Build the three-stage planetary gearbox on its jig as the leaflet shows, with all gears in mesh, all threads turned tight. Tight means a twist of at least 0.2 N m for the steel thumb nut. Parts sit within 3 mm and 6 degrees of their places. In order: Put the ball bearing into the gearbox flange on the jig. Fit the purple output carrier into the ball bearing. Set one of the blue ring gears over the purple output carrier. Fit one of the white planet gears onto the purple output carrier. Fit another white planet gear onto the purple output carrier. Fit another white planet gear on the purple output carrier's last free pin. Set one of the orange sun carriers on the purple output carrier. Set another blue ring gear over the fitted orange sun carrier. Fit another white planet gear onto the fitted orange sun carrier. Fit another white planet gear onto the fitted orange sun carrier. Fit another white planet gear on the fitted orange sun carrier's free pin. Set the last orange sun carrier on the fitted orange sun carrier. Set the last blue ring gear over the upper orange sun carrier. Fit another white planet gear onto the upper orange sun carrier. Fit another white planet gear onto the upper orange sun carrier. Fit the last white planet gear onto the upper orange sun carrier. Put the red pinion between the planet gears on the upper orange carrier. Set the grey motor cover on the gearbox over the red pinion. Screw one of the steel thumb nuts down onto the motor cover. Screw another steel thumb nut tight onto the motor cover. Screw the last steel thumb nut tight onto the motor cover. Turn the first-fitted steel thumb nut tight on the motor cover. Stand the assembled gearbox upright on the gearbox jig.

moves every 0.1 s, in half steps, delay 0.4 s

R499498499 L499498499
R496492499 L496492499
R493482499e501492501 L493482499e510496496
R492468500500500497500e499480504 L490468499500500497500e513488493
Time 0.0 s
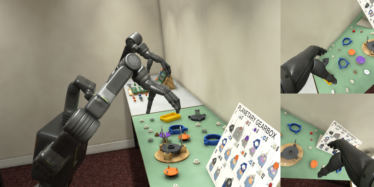C515 R514591528500600500599500485096t515488623i521606624m504606625r487607622l472604602e443581479 L516577634500600500401500515096t515512623i521394624m504394625r487393622l472396602e457585679

R492456500e494468506 L490456499e510476493
R492452500e493460510 L492452500e507466490
R494442500e490452513 L494442500e504458484
R499444499e492452514 L496442499e504456482
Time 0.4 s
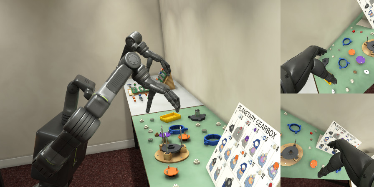C515 R513589527500600500599500485096t515488623i521606624m504606625r487607622l472604602e443580479 L516575634500600500401500515096t515512623i521394624m504394625r487393622l472396602e457584679

R500446497e490452513 L499446499e501456484
R499452499e490454510 L500452497e497456492
R499452499e490452510 L499452499e494456492
R499452499e489452509 L499450499e494456492
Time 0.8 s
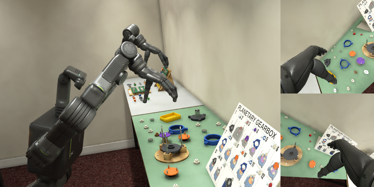C515 R512578528501600500599499485096t515488623i521606624m504606625r487607622l472604602e441572481 L514564634501600500401501515096t515512623i521394624m504394625r487393622l472396602e458577677

R499452499e489452509 L499452499e496456490
R499450499e489452512 L500450497e497454489
R499450499e489452512 L500450497e496454490
R499454499e490454510 L500452497e496456490
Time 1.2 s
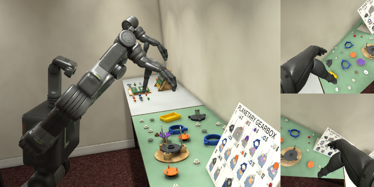C515 R512568528501600500599499485096t515488623i521606624m504606625r487607622l472604602e439561483 L514554634501600500401501515096t515512623i521394624m504394625r487393622l472396602e458568675

R500454497e492454511 L500452497e497458489
R500454497e492454511 L500454497e497458489
R500456497e493456510 L499456499e497460492
R499458499e495458509 L499458499e498460490
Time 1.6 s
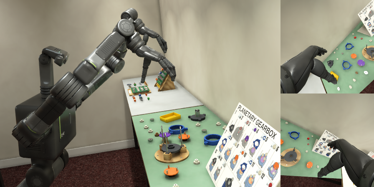C515 R512558528501600500599499485096t515488623i521606624m504606625r487607622l472604602e437551485 L514544634501600500401501515096t515512623i521394624m504394625r487393622l472396602e457558672

R500458500e495458509 L500458497e500462489
R501456499e495456511 L500456497e501460487
R500456497500500500500e496456510 L501456499e501462484
R500462497e497462509 L501460499e503466486
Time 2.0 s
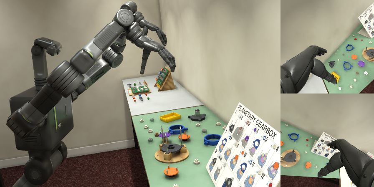C515 R513550528501600500599499485096t515488623i521606624m504606625r487607622l472604602e435542487 L515536634501600500401501515096t515512623i521394624m504394625r487393622l472396602e456550670

R500472497e499468504 L500470497501500501500e504474490
R500482497e500476500 L499482499e507486493
R499492499500500500500 L499492499e508498494
Le506504494
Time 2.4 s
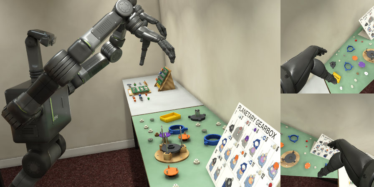C515 R513541528500600500599500485096t515488623i521606624m504606625r487607622l472604602e434533489 L515527634501600500401501515096t515512623i521394624m504394625r487393622l472396602e456542668

hold
hold
R496494499
hold
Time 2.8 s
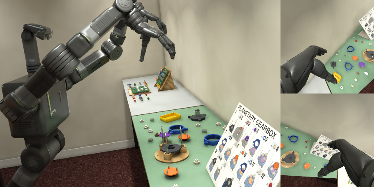C515 R514539528500600500599500485096t515488623i521606624m504606625r487607622l472604602e434528489 L516525634500600500401500515096t515512623i521394624m504394625r487393622l472396602e457539667

B503503499
B510510497
B520519493
B530528490
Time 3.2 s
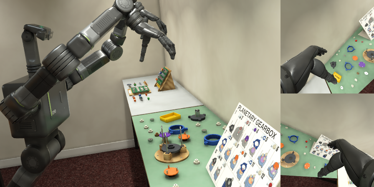C515 R514539528500600500599500485096t515488623i521606624m504606625r487607622l472604602e434528490 L516525634500600500401500515096t515512623i521394624m504394625r487393622l472396602e457539666

B538536488
B542540486
B544542485
B543541486
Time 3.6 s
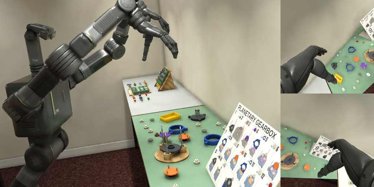C515 R518538529501600500599499483096t515488623i521606624m504606625r487607622l472604602e438528492 L521523635501600501401501516096t515512623i521394624m504394625r487393622l472396602e463539669

B539537487
B534532488
B525524491
B516516495
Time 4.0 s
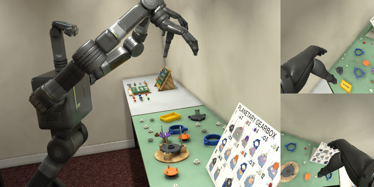C515 R540539539500600500598500479096t515488623i521606624m504606625r487607622l472604602e454528504 L548525645500600500402500520096t515512623i521394624m504394625r487393622l472396602e487539679

B507506498
hold
hold
hold
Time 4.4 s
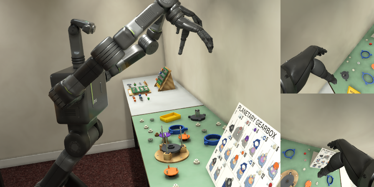C515 R554539544500600500597500476096t515488623i521606624m504606625r487607622l472604602e468528512 L565525650500600500403500524096t515512623i521394624m504394625r487393622l472396602e507539687

hold
L509504505499500501500
hold
hold
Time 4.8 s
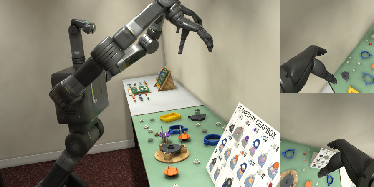C515 R552538543501600500597499476096t515488623i521606624m504606625r487607622l472604602e470528513 L564524649501600501403500524096t515512623i521394624m504394625r487393622l472396602e509539687

hold
hold
hold
hold
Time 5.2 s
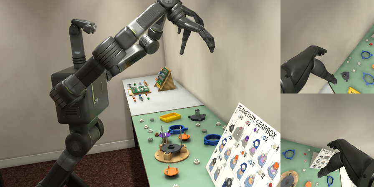C515 R554539545500600500597500476096t515488623i521606624m504606625r487607622l472604602e470528514 L566525650499600500403499524096t515512623i521394624m504394625r487393622l472396602e510539687

Ri499500500m500493500r500499500
Ri497500500m500467494r500480501l501492504
Ri495500500m501444473r501448487l503463506
Ri495500500m502448457r502437457l507439486
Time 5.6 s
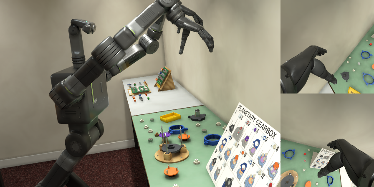C515 R554539544500600500597500476096t515488623i521606624m504606625r487607622l472604602e470528514 L565524650500600500403500524096t515512623i521394624m504394625r487393622l472396602e510539687

Rm501471460r502457447l506446461
Rr502485460l505472455
Rm501497492r501498486l501495473
Rm501500494r500500498l500500491
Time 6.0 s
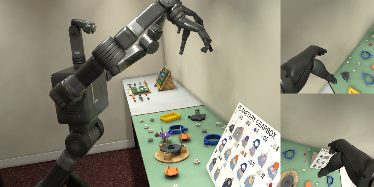C515 R554539544500600500597500476086t515488623i518605624m505572618r488583622l473592608e470528514 L566525650500600500403500524096t515512623i521394624m504394625r487393622l472396602e510539687

Rr500500498
Rm500501497r500501497l500500498
R497502500t500503501i500492502l500501496
R499518499t500508502i500486502r500500498
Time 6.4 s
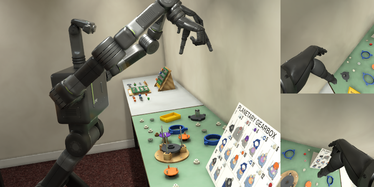C515 R554539544500600500597500476071t515488623i515605624m506543578r490540569l479538564e470528514 L566525650500600500403500524096t515512623i521394624m504394625r487393622l472396602e510539687

R503538497t500511501i500484497
R504566496497498500500t500511501i500488494
R508588497496498502500t500509498i500490487
R511608497496498502500t500509493i501489485
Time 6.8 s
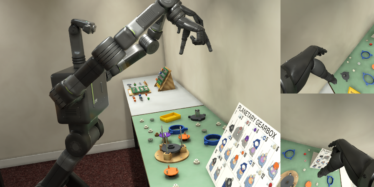C515 R554539544500600500597500476069t515489623i515601625m506544574r490540567l479539561e470528514 L566524650500600500403500524096t515512623i521394624m504394625r487393622l472396602e510539687

R513620498496498502500t500511486i501490489
R513628495494498500500t500511484i501491495
R514628497493496502500t500511488i500498499
R514628497493496502500t500508496i500499500
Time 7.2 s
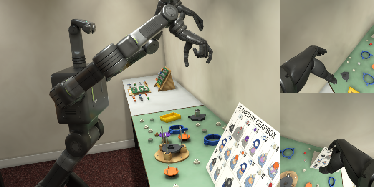C515 R556554544500600498597500477045t515503624i515582616m506544574r490540566l479539560e471534509 L566524650500600500403500524096t515512623i521394624m504394625r487393622l472396602e510539687

R513628498493496502500t500506499i501493498m500500499r500500499l500500499
R513628498493496502500t500501499i500497500m500499500r500501500l501500500
R513626498492496500500t501503499m500500501r500500501
R513628498492496500500t501501499i500498500m500500501r500500501
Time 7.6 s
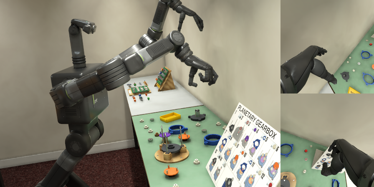C515 R559580543499600493598500479027t516517608i516573608m506544574r490540566l479539560e473545504 L566524650500600500403500524096t515512623i521394624m504394625r487393622l472396602e510539687

R513630498493496502500t501510497i502490496m500500497r500500498l500500498
R513628498494496500500t500501500i500501500m500500499r500500499l500499500
R511626497494498500500r500500501
R511622497494498500500t500497501m500500502r500500501l500500501
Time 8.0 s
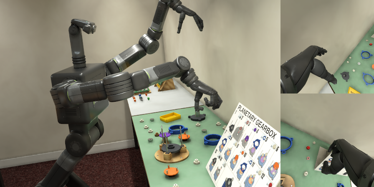C515 R562607543498599488598500482021t516521607i517570608m506543574r490540566l479539560e476557503 L566524650500600500403500524096t515512623i521394624m504394625r487393622l472396602e510539687

R508612497494498500500
R506590497
R501568499
R500540500
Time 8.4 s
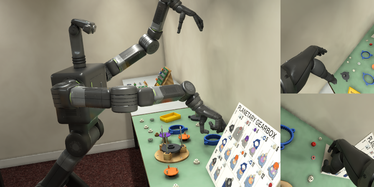C515 R565633542497599483599501484018t516524606i517569607m506543573r490540566l479539560e479569506 L566524650500600500403500524096t515512623i521394624m504394625r487393622l472396602e510539687

R499520499
R499504499
hold
hold
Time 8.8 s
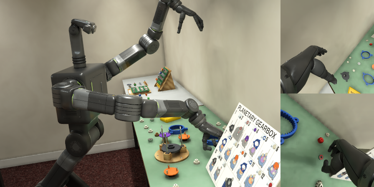C515 R566651542497598481599501485019t517524606i517571608m506543574r490540566l479539560e481579510 L566525650500600500403500524096t515512623i521394624m504394625r487393622l472396602e510539687

hold
hold
R496494499
hold
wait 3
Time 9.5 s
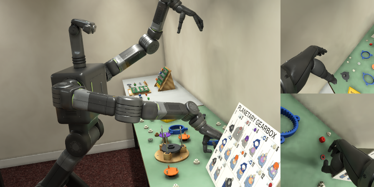C515 R566652542497598481599500485019t517524606i517571608m506543574r490540566l479539560e481581510 L566525650500600500403500524096t515512623i521394624m504394625r487393622l472396602e510539687

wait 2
R499514499
R500528500499498499500
R497530500
R497522500
R499512499
R499506499
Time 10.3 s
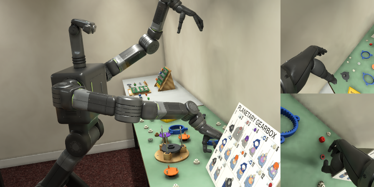C515 R566653542497598481599500485019t517523606i517571608m506543574r490540566l479539560e481581510 L566524650500600500403500524096t515512623i521394624m504394625r487393622l472396602e510539687

hold
hold
hold
Rt501505500i501495500
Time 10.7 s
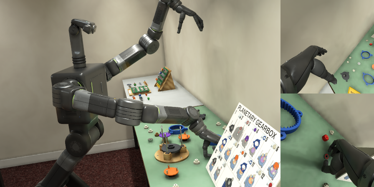C515 R566658542497598481599500485019t517523606i517571608m506543574r490540566l479539560e481584511 L566525650500600500403500524096t515512623i521394624m504394625r487393622l472396602e510539687

hold
Ri500495500
Ri500495500
Rt500501500i500495500
Rt500501500i501495500
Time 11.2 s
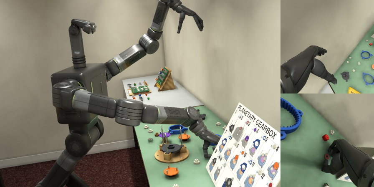C515 R566658542497598481599500485015t517526606i517568608m506543574r490540566l479539560e481584511 L566524650500600500403500524096t515512623i521394624m504394625r487393622l472396602e510539687

Rt500503500i501495500
Rt500501500i500499500
Rt500502499i500498499m500500499r500500499l500500499
Rt500503498i500497498m500500497r500500497l500500497
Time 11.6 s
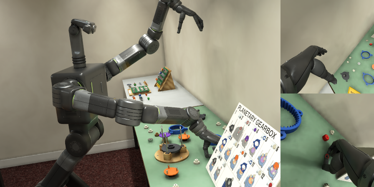C515 R566658542497598481599500485009t518529606i518562608m506543574r490540566l479539560e481584511 L566524650500600500403500524096t515512623i521394624m504394625r487393622l472396602e510539687

R499498499
R497494500t500505498i501494497m500500497r500500497
R497488500i501493497m500500497r500500497l501501498
R499480499m500500497l501501498
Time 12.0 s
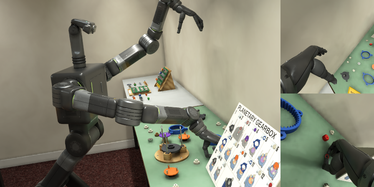C515 R566658542497598481599500485008t517529607i518562608m506543574r490540565l479539559e481584511 L566524650500600500403500524096t515512623i521394624m504394625r487393622l472396602e510539687

R499480499m500500497r500500497l501501498
hold
Rm500500497r500501497l500500498
hold
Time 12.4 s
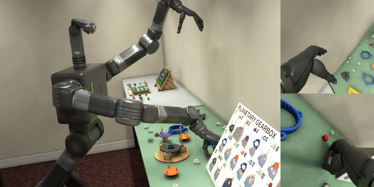C515 R566657542497598481599500485008t518530607i518562608m506543570r490540562l479540556e481584511 L566525650500600500403500524096t515512623i521394624m504394625r487393622l472396602e510539687

Rm500500497r500501498l500500498
hold
Rm500501498r499501498l500501498 Lr500502500
Li501500500m501500500r500520501l501508504
Li502500500r501552487l503537506
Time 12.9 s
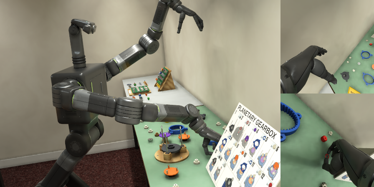C515 R566655542497598481599500485008t518530607i518562608m506543566r490541558l479540553e481582511 L566524650500600500403500524096t515512623i521394624m504394625r487393622l472396602e510539687

Lm502500500r502563458l507561486
Li502500500r502543447l506555457
Lr502515460l504527453
Lr501501486l501504471
Rm500501499r500501500l500501500 Lr500500498l500499493
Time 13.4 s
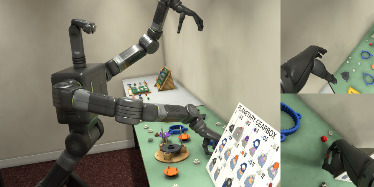C515 R566655542497598481599500485008t518530607i518562608m506544564r490542556l478541551e481582511 L566524650500600500403500524096t515512623i522395624m505394625r488417622l473408608e510539687

R496496499 Lr500500497l501500497
R485484505500498500500 Lr500500498l500500498
R471468511500496500500 Lr500500498
R454446519500492500500 Lr500500498
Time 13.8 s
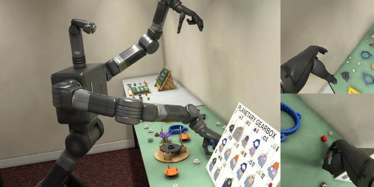C515 R566655542497598481599500485008t518530607i518562608m506544563r490542556l478541551e481582511 L566524650500600500403500524096t515512623i524395624m506394625r490460569l478461562e510539687

R440430525501486501500
R426414531501480501500
R417406534501476501500
R412402537500474503500
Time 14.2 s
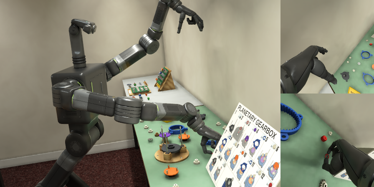C515 R564653543498598481599500487009t518530607i518562608m506545563r490543556l478542551e480581509 L566525650500600500403500524096t515512623i524395624m506394625r490460568l479461560e510539687

R410404539500472503500
R405410542500470503500
R402428542500468503500
R405484539500470503500
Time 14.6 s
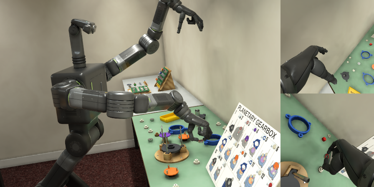C515 R550637549500598481600500499009t518530607i518562608m506545563r490543556l478542551e474571500 L566524650500600500403500524096t515512623i524395624m506394625r490460566l479461560e510539687

R419546533500472503500
R447592521502476504500e494542492
R473604510500480503500
R490594504500486503500
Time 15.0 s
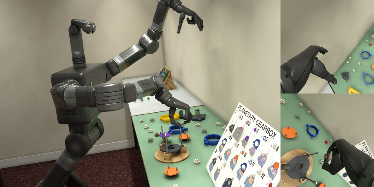C515 R532620557503598481598500519009t518530607i518562608m506545563r490543556l478542551e467562493 L566524650500600500403500524096t515512623i524395624m506394625r490460566l479461560e510539687

R496572502500490500500
R497542500
R497520500
hold
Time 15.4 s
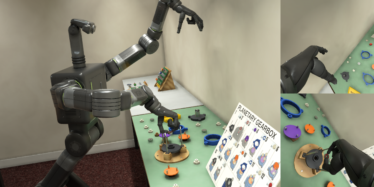C515 R521631562505598482594502534009t518530607i518562608m506545563r490543556l478542551e465568490 L565524650500600500403500524096t515512623i524395624m506394625r490460566l479461560e510539687

R499500499
hold
hold
hold
